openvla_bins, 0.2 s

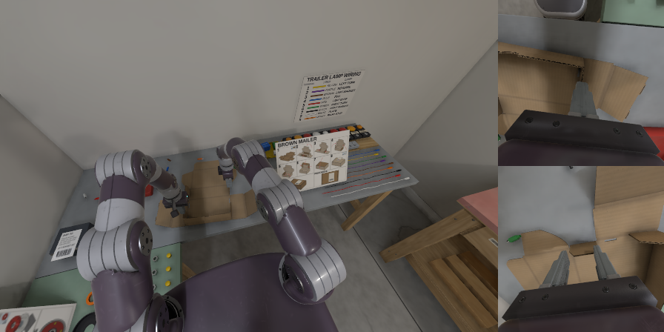R -107 80 948, -1 65 76, 14 76 -64, 47. L -315 210 838, 0 66 75, -99 11 -9, 0. Base. Camera 849, 0 -66 -75

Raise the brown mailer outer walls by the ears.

129 135 121 153 126 130 128 128 128 128 128 128 128 0 128 128 128
